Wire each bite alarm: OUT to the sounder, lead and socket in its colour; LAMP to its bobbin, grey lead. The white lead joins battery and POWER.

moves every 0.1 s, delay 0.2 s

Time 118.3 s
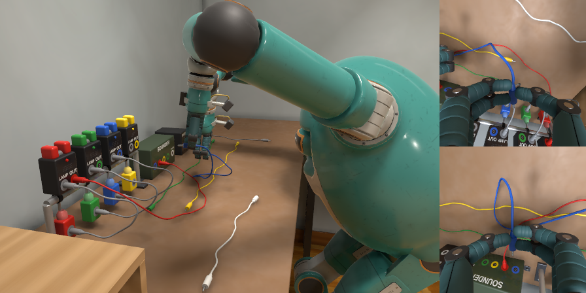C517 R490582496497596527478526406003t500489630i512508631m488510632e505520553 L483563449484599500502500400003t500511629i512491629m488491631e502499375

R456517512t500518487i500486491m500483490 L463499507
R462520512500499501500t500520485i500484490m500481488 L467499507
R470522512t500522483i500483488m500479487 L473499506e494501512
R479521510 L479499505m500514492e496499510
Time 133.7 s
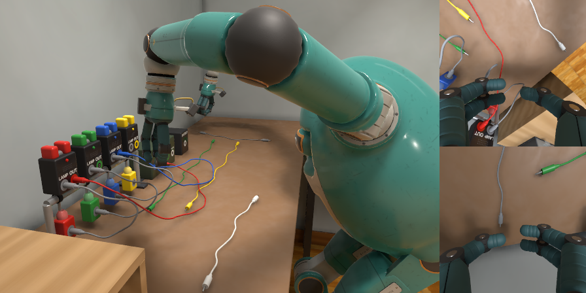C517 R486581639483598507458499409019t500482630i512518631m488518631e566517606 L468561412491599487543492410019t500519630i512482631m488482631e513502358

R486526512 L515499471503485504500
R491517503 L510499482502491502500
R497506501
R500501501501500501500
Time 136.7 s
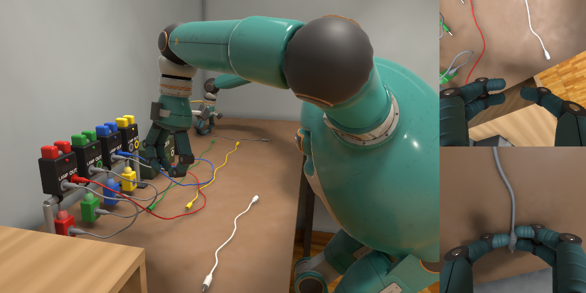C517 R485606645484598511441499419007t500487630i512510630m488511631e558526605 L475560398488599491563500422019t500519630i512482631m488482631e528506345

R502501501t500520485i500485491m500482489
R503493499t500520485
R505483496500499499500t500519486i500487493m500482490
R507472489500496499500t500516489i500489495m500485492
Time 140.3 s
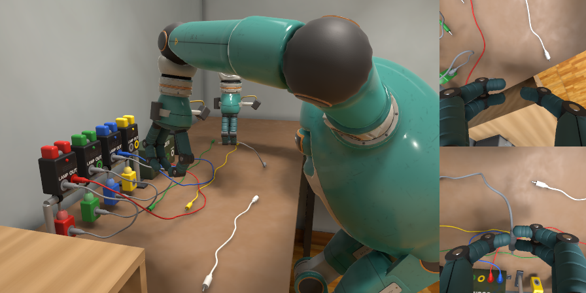C517 R509571483501600500487501401003t500489630i512508630m488510631e509513561 L475560399488599490563500422019t500519630i512482631m488482631e528506345

R465500474496504504500
R454500494495503505500t500518486i500487492m500483490
R449499509494502506500t500520484i500485490m500481488
R447498516494501506500i500485491
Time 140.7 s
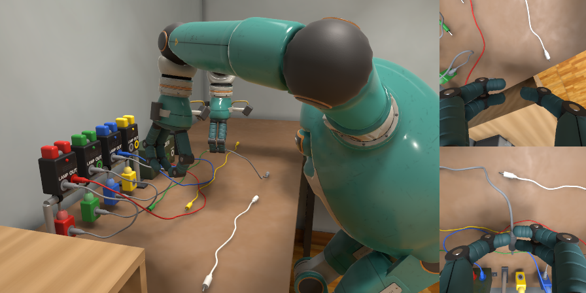C517 R498572468497600497481497402003t500489630i512508630m488510631e504513545 L475560399488599490563500422019t500519630i512482631m488482631e528506345

R447500517495501506500t500517488i500488493m500484491e503506516
R448505513495501506500e501506510
R451513509496502505500t500518487i500488492
R463528499497501504500
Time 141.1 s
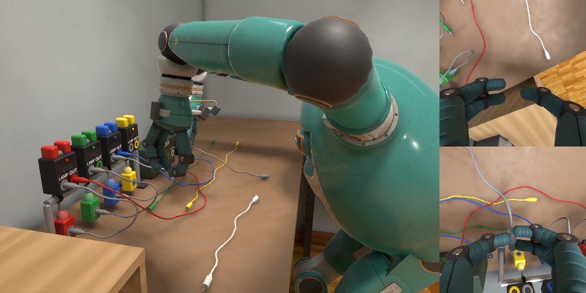C517 R476572474489599490479488403003t500489630i512508630m488510631e505517551 L475560399488599490563500422019t500519630i512482631m488482631e528506345

R474540489t500520485i500486491m500482489
R481545487t500521483i500484490m500480488
R483543489t500522482i500484489m500480487
R485534494e497517489
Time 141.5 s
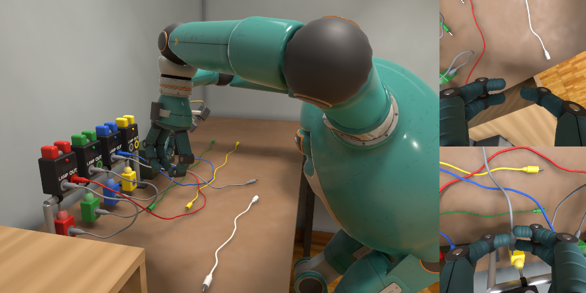C517 R461585473485598486479484404003t500489630i512508630m488510631e503525549 L475560399488599490563500422019t500519630i512482631m488482631e528506345

R487524498e499510493
R492511500t500521483i500485490m500480488
R498504500t500518487i500487492m500483490
Rt500517488i500488493m500484491
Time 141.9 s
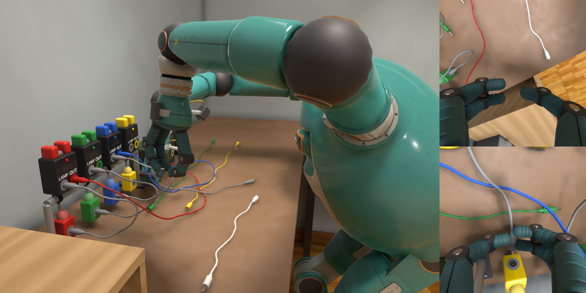C517 R455598471485598486479483404003t500489630i512508630m488510631e501532544 L475560399488599490563500422019t500519630i512482631m488482631e528506345

hold
hold
hold
hold
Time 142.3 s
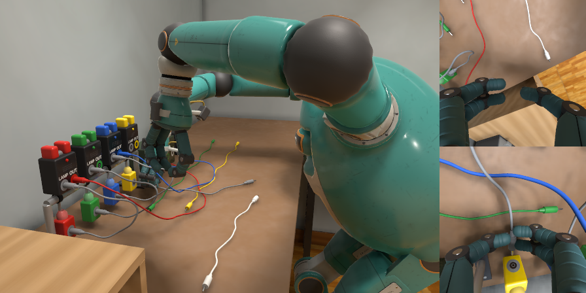C517 R455598471485598486479483404003t500489631i512508631m488510632e501533543 L475560399488599490563500422019t500519630i512482631m488482631e528506345

hold
hold
hold
hold
hold
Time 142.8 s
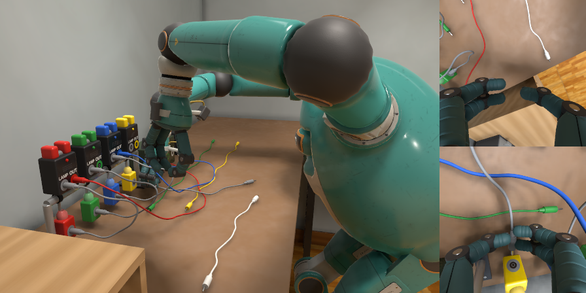C517 R455598471485598486479483404003t500489631i512508631m488510632e501533543 L475560399488599490563500422019t500519630i512482631m488482631e528506345

hold
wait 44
R499500500
R497499501
R496499501
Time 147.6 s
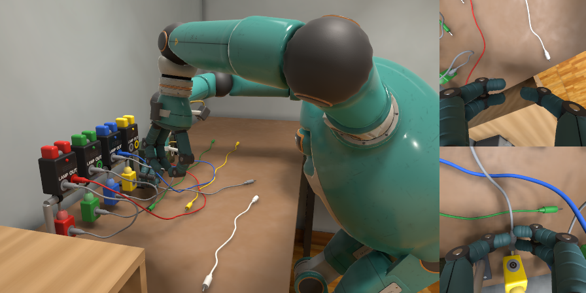C517 R455598471485598486479483404003t500489631i512508631m488510632e501533543 L475560399488599490563500422019t500519630i512482631m488482631e528506345

R496499501
R495499500499500500500
R495499501
R495499501
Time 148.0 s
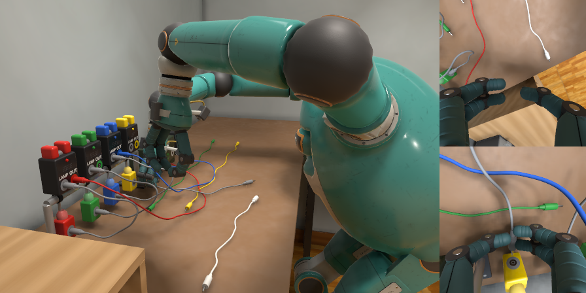C517 R453598471485598486479483404003t500489631i512508631m488510632e501533543 L475560399488599490563500422019t500519630i512482631m488482631e528506345

R495498501
R495498501
R495500501
R495501501
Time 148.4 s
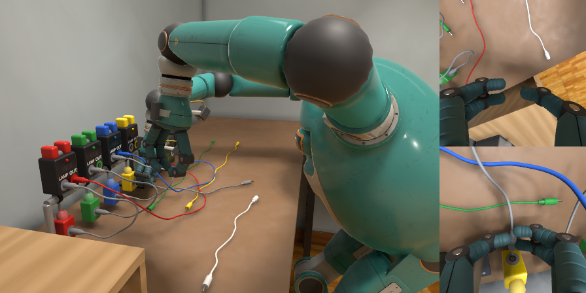C517 R451597472485598486479483404003t500489631i512508631m488510632e501533542 L475560399488599490563500422019t500519630i512482631m488482631e528506345

R495501501
R495501502
R494500502
R493499502t500519485i500486490m500482489
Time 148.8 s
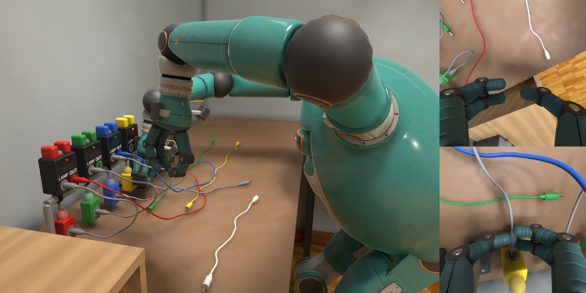C517 R449598472485598486479483404003t500489631i512508631m488510632e501534542 L475560399488599490563500422019t500519630i512482631m488482631e528506345

R492499503t500521484i500484489m500480488
R491499503t500523481i500483487m500479486
R491499503
R489499504500500501500
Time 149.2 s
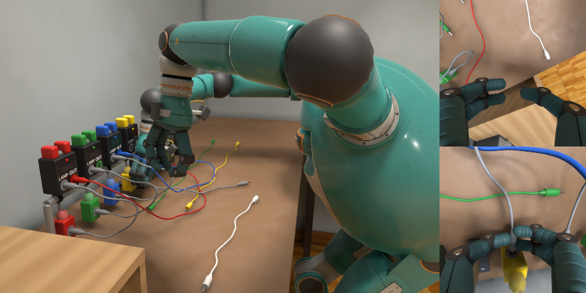C517 R448598473485598486479483404003t500489631i512508631m488510632e501534541 L475560399488599490563500422019t500519630i512482631m488482631e529506345

R488499504
R486499505
R486499505
R488500504
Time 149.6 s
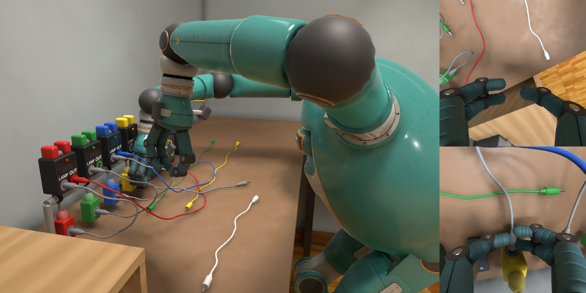C517 R447597473486598485480483404003t500489631i512508631m488510632e501534540 L476560399488599490563500422019t500519630i512482631m488482631e529506345

R487500504
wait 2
R488500504500501501500
R490500503
R493499502499501500500
R495499502499500499500
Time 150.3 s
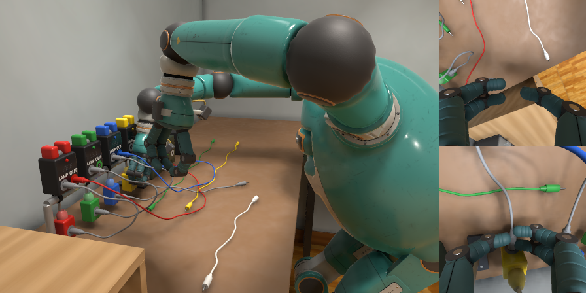C517 R446597473486598485480483404003t500489631i512508630m488509632e501534540 L476560399487599490563501422019t500519630i512482631m488482631e529506345

hold
R495499502500500499500
R494499502
hold
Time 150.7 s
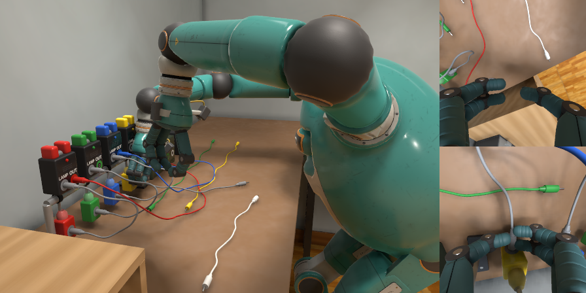C517 R446597473488598484479482404003t500489631i512508631m488509632e501534540 L475560399488599490563500422019t500519630i512482631m488482631e528506345

R492499502
R489499503
R487499504
R499501500500500500500
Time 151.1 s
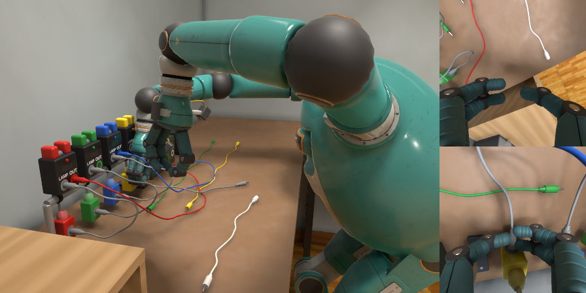C517 R446597473489598484479483404003t500489631i512508631m488509632e501535539 L475560399488599490563500422019t500519630i512482631m488482631e528506345

R499500500500501501500
hold
hold
hold
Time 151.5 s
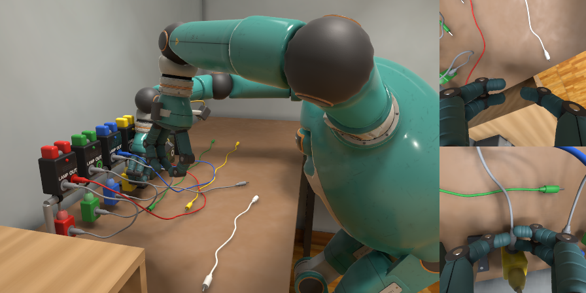C517 R446597473489598485479483404003t500489631i512508631m488510632e501535539 L475560399488599490563500422019t500519630i512482631m488482631e528506345

hold
R500500500
hold
hold
hold
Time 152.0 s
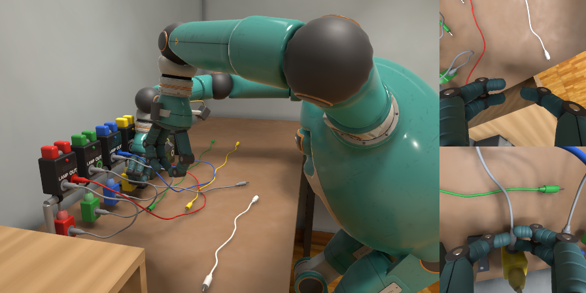C517 R446597473489598485479483404003t500489631i512508631m488510632e501535540 L475560399488599490563500422019t500519630i512482631m488482631e528506345

Ri500483488
R499500500t500518485i500487491m500484489
Rt500506493i500498496m500495495
R499500500500500501500t500495498i500507499m500506498
Rt500493499i500509500m500508499
Rt500492500i500510501m500509500
Ri500505501m500505501
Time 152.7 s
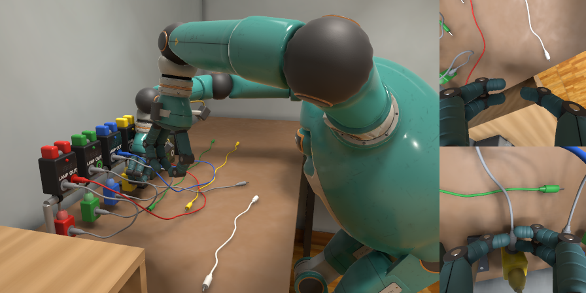C517 R446597473488598485479482404007t500487629i512511629m488511630e501535540 L475560399488599490563500422019t500519630i512482631m488482631e528506345

Rt500498501
R501499500
R505490501t500501500
R510478502500501500500
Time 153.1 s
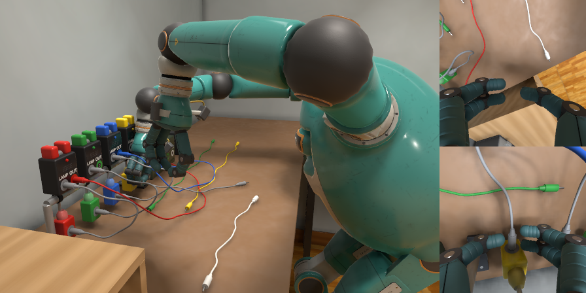C517 R446597473488598485479482404020t500480630i512518630m488518631e501535540 L475560399488599490563500422019t500519630i512482631m488482631e528506345

R519467505502503501500
R527461508504507502500
R531459510505511503500
R532461511505514503500e507468514
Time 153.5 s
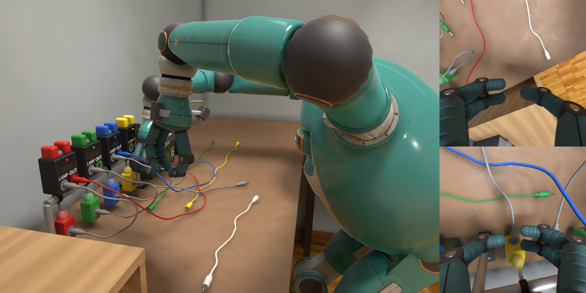C517 R452587475486598487476484404019t500481629i512518630m488518631e501530543 L475560399488599490563500422019t500519630i512482631m488482631e528506345

R529472510505516501500
R525485508504518500500
R521496506502519499500
R518501505501519499500
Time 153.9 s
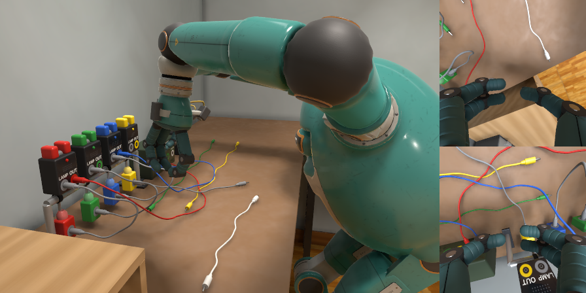C517 R464572479481598498457489411019t500481629i512518630m488518631e504518549 L475560399488599490563500422019t500519630i512482631m488482631e528506345

R516503504500519498500
R516503503500520498500
R517503504500520499500
R517502504500519499500
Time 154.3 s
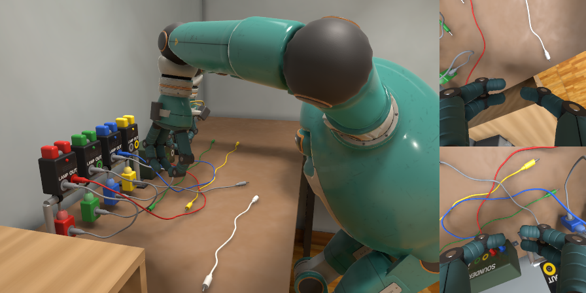C517 R472572481482598504433491426019t500481629i512518630m488518631e505516550 L475560399488599490563500422019t500519630i512482631m488482631e528506345

R516502504500519499500e501495500
R516502504500519499500
R517503504500519499500
R517504504501520498500
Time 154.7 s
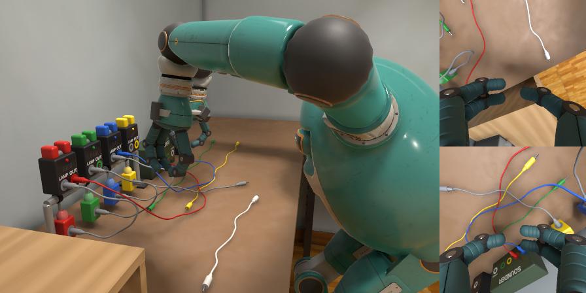C517 R479573483485598509415492448019t500481629i512518630m488518631e505515550 L475560399488599491563500422019t500519630i512482631m488482631e529506345

R516503504500520498500
R516502504500519499500
R517502505500519499500
R517502504500519499500
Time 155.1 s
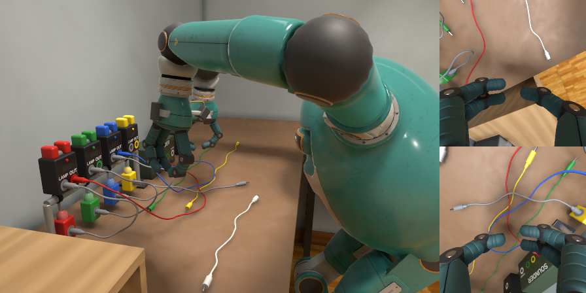C517 R486574485490599513403493475019t500481629i512518630m488518631e505514550 L475560399488599490563500422019t500519630i512482631m488482631e529506345

R516503504500519499500e501498502
R516503504500519498500e502495502
R516503504499520499500e502497503
R517503505499520499500
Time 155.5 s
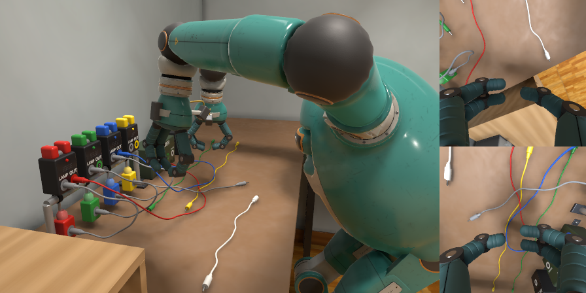C517 R494575487495599516400494503019t500481629i512518630m488518631e506514551 L475560399488599490563500422019t500519630i512482631m488482631e529505345

R516501505499519499500
R516502504500519498500
R517502504500519498500
R516503504499519499500
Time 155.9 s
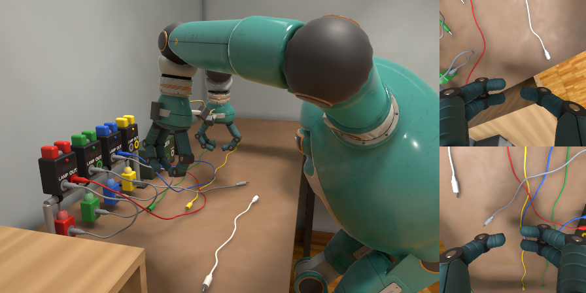C517 R501576489501599516405496531019t500481629i512518630m488518631e506513553 L475560399488599490563500422019t500519630i512482631m488482631e528506345

R516503505499519499500
R516503505500519499500
R517502505499520499500
R517502504499520499500
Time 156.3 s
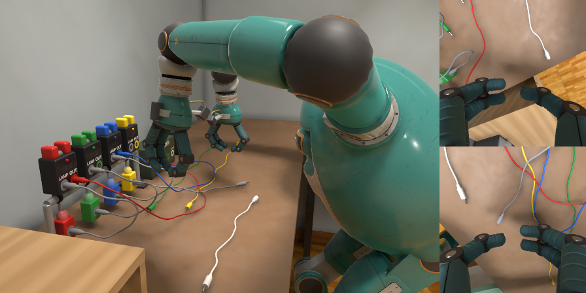C517 R508577490506599514418497557019t500481629i512518630m488518631e507513556 L475560399488599490563500422019t500519630i512482631m488482631e528506345

R516502505499519499500
R516503505499519499500
R516510505499519499500e504501508
R515519504499517499500e502506506
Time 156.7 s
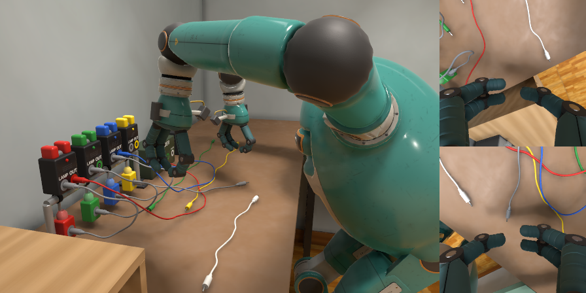C517 R515578492511599510437499578019t500481629i512518630m488518631e509513560 L475560399488599490563500422019t500519630i512482631m488482631e528506345

R510528503500512499500e499511505
R504533501
R500523500
hold
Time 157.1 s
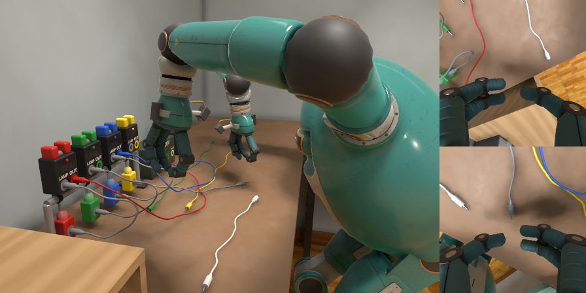C517 R521588494514599507455500589019t500481629i512518630m488518631e510515563 L475560399488599490563500422019t500519630i512482631m488482631e528506345

R500501500
hold
R500501500
R495509497
R490518494499501500500
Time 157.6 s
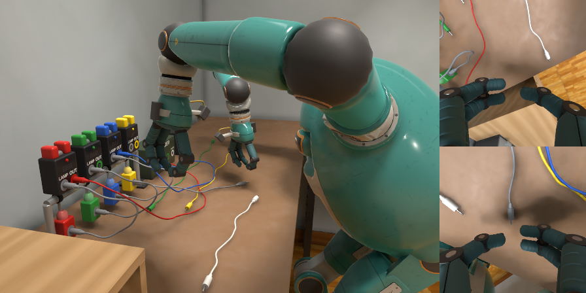C517 R521591493514599507455500589019t500481629i512518630m488518631e509519562 L475560399488599490563500422019t500519630i512482631m488482631e528506345

R489523493
R491522494
R494519496
R497515497
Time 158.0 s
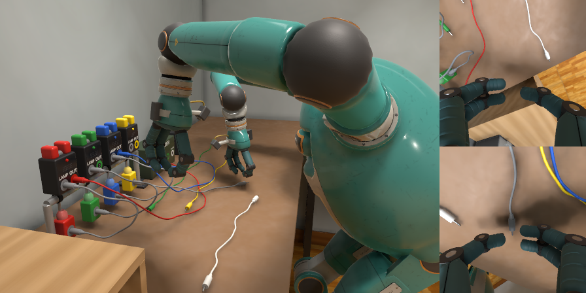C517 R518598491514599506456500590019t500481629i512518630m488518631e507523561 L475560399488599490563500422019t500519630i512482631m488482631e528506345

R499511499
R500509500
hold
R500502500
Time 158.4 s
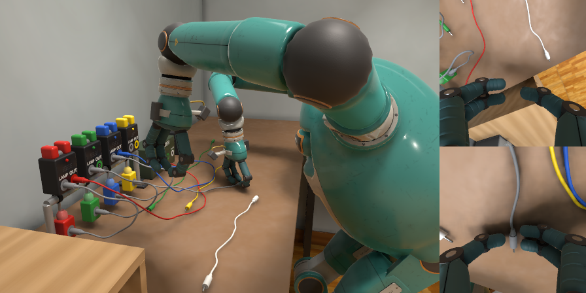C517 R516605490514599506456500590019t500481629i512518630m488518631e506528559 L475560399488599490563500422019t500519630i512482631m488482631e528506345

Ri500500502
hold
Rt500502500m500498500
Rt500505500i500497502m500495500
hold
R500502499500500499500t500504500i500497502m500495500
Rt500503500i500497501m500495500
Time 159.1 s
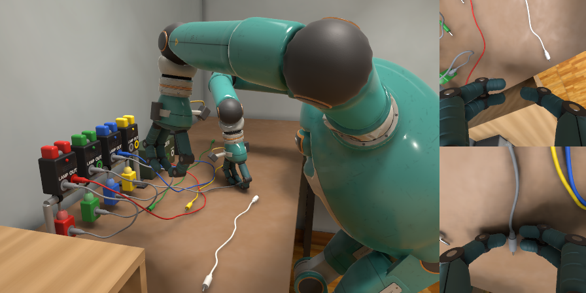C517 R516605490513599506456500590016t500483629i512517629m488516631e506528559 L475560399488599490563500422019t500519630i512482631m488482631e528506345

Rt500503500i500497501m500495500
Rt500501500i500497502m500499500
R501502500t500498500i500497502m500501500
Ri500497501
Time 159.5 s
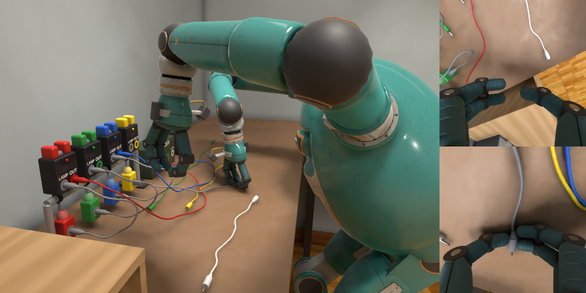C517 R516606490514599507456500590008t500487629i512513629m488511631e506528559 L475560399488599490563500422019t500519630i512482631m488482631e528506345

Ri500496501
hold
Ri500497501
Rt500503499i500500501m500498499
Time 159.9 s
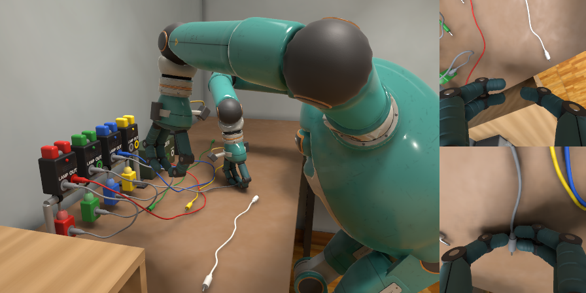C517 R516605490514599507456500590008t500486629i512510629m488512631e506528559 L475560399488599490563500422019t500519630i512482631m488482631e528506345

Rt500511494i500495497m500491495
Rt500518488i500489493m500485490
Rt500520486i500485491m500482489
hold
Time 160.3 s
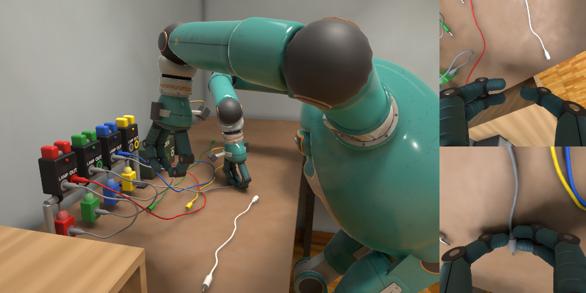C517 R516606490514599506456500590005t500487629i512509629m488511630e506528559 L475560399488599490563500422019t500519630i512482631m488482631e528506345

R499494499
R496486497t500519486i500485492
R490479495500496500500t500517488i500486493m500484491
R487475494500490500500t500514491i500489495m500487493
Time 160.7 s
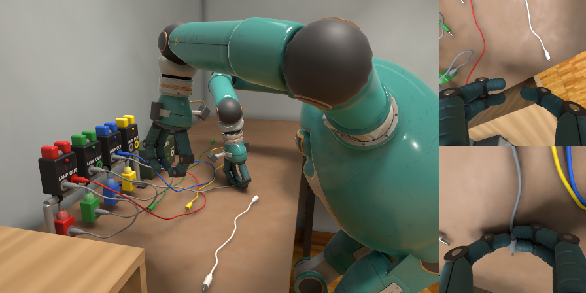C517 R516605490514599506456500590003t500489628i512508628m488510630e506528559 L475560399488599490563500422019t500519630i512482631m488482631e528507345

R485478494500485500500
R485486494500483500500i500488494
R485490494500482501500e498491492
R486491495500481501500
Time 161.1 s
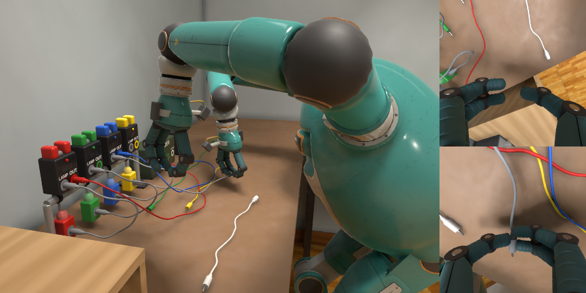C517 R511596488513599508445501583003t500489629i512508630m488510630e506523557 L475560399488599490563500422019t500519630i512482631m488482631e528506345

R486491495500481501500
R486492494499481500500
R485491494499481500500
R486491495500481501500
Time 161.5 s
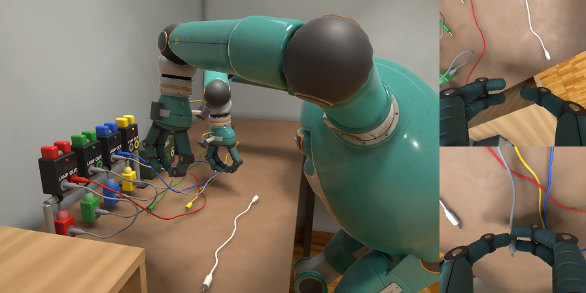C517 R504592486510599511424500565003t500489629i512508630m488510630e505520553 L475560399488599490563500422019t500519630i512482631m488482631e528506345

R486491495500481501500
R486491495500481500500
R486491494500481500500
R486491494499481501500
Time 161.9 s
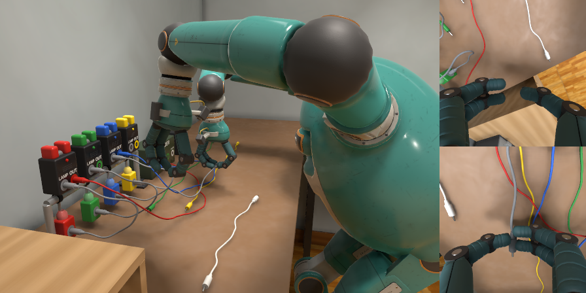C517 R498588484506599512409501541003t500489629i512508630m488510630e504519550 L475560399488599490563500422019t500519630i512482631m488482631e528506345

R486491495499481501500
R485491495500481500500
R486492495500481500500e499495493
R486492494499481500500e500494494
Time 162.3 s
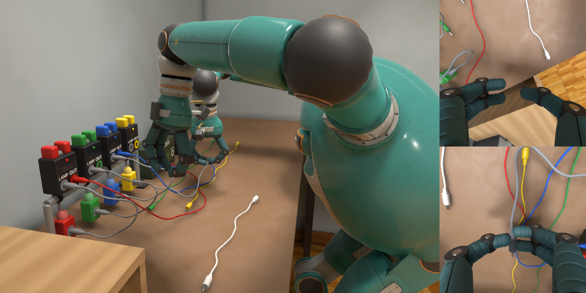C517 R492584481503599513401501514003t500489629i512508630m488510630e503519547 L475560399488599490563500422019t500519630i512482631m488482631e528506345

R486491495499481500500
R486491495500481501500
R486491495500481501500
R486491495500481500500
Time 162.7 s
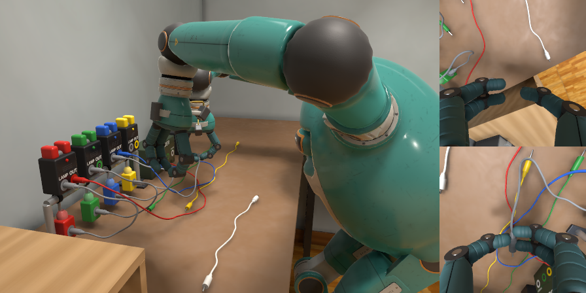C517 R486581479500599512401501486003t500489629i512508630m488510630e503517545 L475560399488599490563500422019t500519630i512482631m488482631e528506345

R486491495500481500500
R485491495500481500500
R485491495499481500500
R486491495499481500500
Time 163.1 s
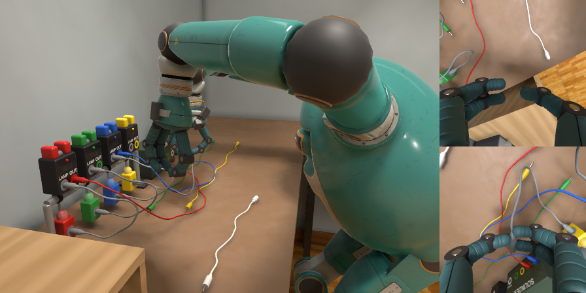C517 R479577477496599511409501459003t500489629i512508630m488510630e503516542 L475560399488599490563500422019t500519630i512482631m488482631e528506345

R486492495500481500500
R486491494500481500500
R486491494500481500500
R486491495500481500500e500496493
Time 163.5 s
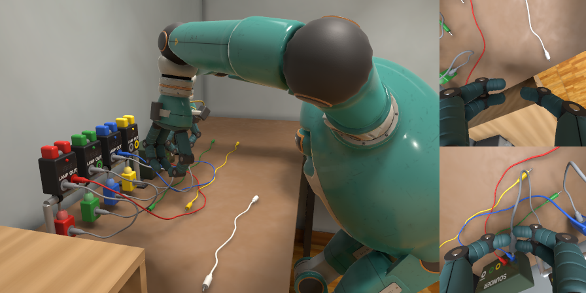C517 R473573475494599509424501435003t500489629i512508630m488510630e502516540 L475560399488599490563500422019t500519630i512482631m488482631e528506345

R485491495500481500500e501494494
R485491495499481501500
R486492495500482500500
R485492496500482500500
